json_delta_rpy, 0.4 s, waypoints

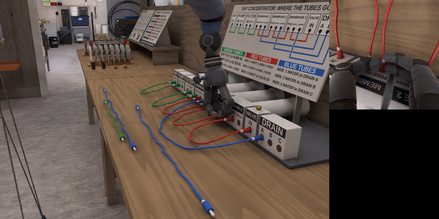R 757 -591 37, -1 -28 -96, 20 94 -28, 3, tips 0 -16 158, 15 7 161, -15 12 160. Base. Camera 62 -1277 391, 53 79 -32, 83 -56 0

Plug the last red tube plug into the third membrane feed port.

{"arm": {"position": {"x": -2.8, "y": 1.3, "z": 1.5}, "rotation": {"roll": 0.1, "pitch": 0.1, "yaw": -0.5}, "grip": 0.16, "thumb": {"thumb_x": 0.0, "thumb_y": -8.4, "thumb_z": 0.9}, "index": {"index_x": 0.0, "index_y": 16.9, "index_z": -0.7}, "middle": {"middle_x": 0.0, "middle_y": 10.7, "middle_z": 0.8}}, "base": {"forward": -0.2, "left": 0.0, "turn_left": 0.0}}
